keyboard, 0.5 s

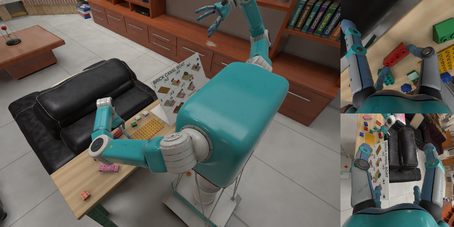R 161 354 912, -81 54 -21, -24 1 97, 126, tips 0 -73 123, 72 0 123, 0 72 123, -72 0 123. L -315 836 618, 9 99 -5, 59 -1 81, 59, tips 0 36 125, 93 0 112, 0 -36 124, -93 0 112. Base. Camera 858, -1 74 67, 100 2 0

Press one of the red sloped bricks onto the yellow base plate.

L> d1 r15 x17 thumb 0 -21 -11 index -9 0 8 middle 0 31 -18 ring 9 0 8
